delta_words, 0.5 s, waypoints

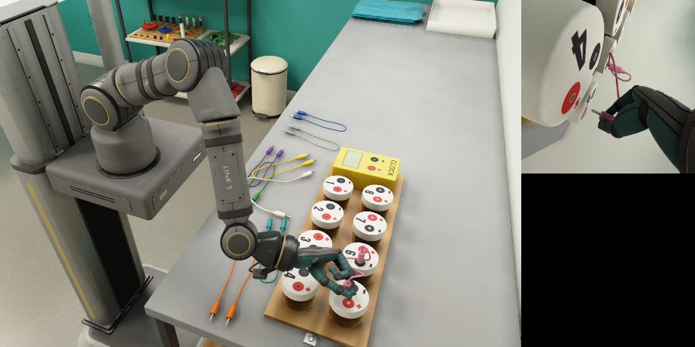R 151 622 429, 60 42 -68, 79 -14 60, 0, tips 12 35 103, 14 44 104, 5 38 52. Base. Camera 730, -1 63 78, 100 1 0

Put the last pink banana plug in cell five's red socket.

R right 8 down 3 near 8 tipnear 5 tipright 5 open 1t502511496i502489496m500500500
